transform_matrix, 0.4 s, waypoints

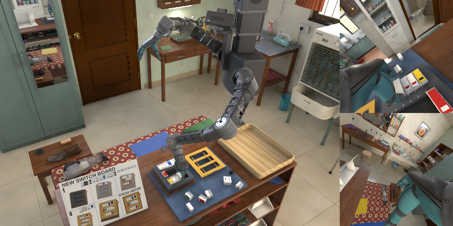R 586 39 688, 0 0 -100, 100 0 0, 96, tips 15 -12 123, 21 106 124, 4 106 125, -13 107 122. L 445 437 92, 1 -1 -100, 41 -91 1, 25, tips 15 -19 124, 15 -73 125, 6 -45 63, -10 -43 56. Base. Camera 648 1582 1380, -10 -81 -58, -99 12 0
right matrix: -0.001 1.000 0.000 0.586 1.000 0.001 0.000 0.039 0.000 0.000 -1.000 0.688; gripper: 0.096; thumb: 0.015 -0.012 0.123; index: 0.021 0.106 0.124; middle: 0.004 0.106 0.125; ring: -0.013 0.107 0.122
left matrix: 0.911 0.413 0.014 0.445 0.413 -0.911 -0.007 0.437 0.009 0.012 -1.000 0.092; gripper: 0.025; thumb: 0.015 -0.019 0.124; index: 0.015 -0.073 0.125; middle: 0.006 -0.045 0.063; ring: -0.010 -0.043 0.056
base: 0.000 0.000 0.000

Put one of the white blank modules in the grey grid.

right matrix: 0.000 1.000 0.000 0.586 1.000 0.000 0.001 0.039 0.001 0.000 -1.000 0.688
left matrix: 0.911 0.412 0.011 0.446 0.412 -0.911 -0.001 0.434 0.010 0.006 -1.000 0.089; gripper: 0.010; thumb: 0.018 -0.043 0.119; index: 0.018 -0.049 0.119
